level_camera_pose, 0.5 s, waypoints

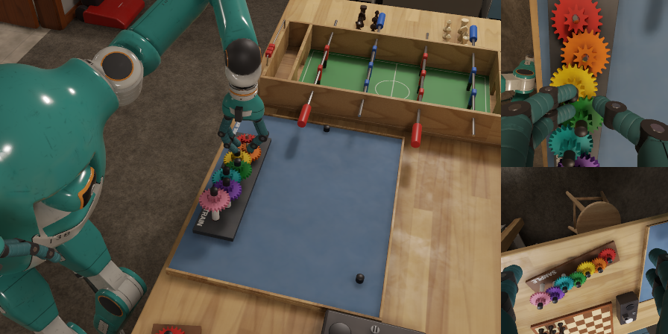R -331 701 455, 26 96 11, 37 -20 91, 126, tips 0 -75 146, 12 74 147, -12 74 147. L -15 852 951, -1 100 0, 97 1 -26, 16, tips 0 17 145, 12 -16 148, -12 -17 147. Base. Camera 952, 0 70 72, 100 0 0
R417675364526596511537480591126t500500500i500500500m500500500 L496713488499600500597501474016t500500500i500500500m500500500 B500500500

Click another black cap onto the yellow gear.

L498710486500600500595500468020t500502501i500497500m500499501
